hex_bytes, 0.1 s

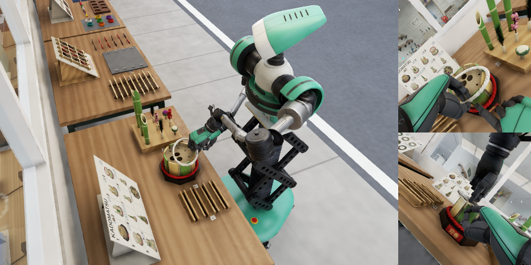R 21 1183 1152, -43 81 -40, -60 -59 -54, 0, tips 33 78 95, 29 110 121, 6 40 64, -10 37 59, -22 38 54. L -15 1101 1096, -5 100 -1, 97 5 25, 4, tips 14 -35 124, 24 -54 125, 5 -56 125, -10 -43 56, -22 -42 51. Base. Camera 1241, 0 67 74, 100 0 0

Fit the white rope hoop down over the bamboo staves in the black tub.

800800800800800800FFF8008008008008008008008008008008008008008008007FE802811800800800FFF800800800800800800800800800800800800800800800800800800
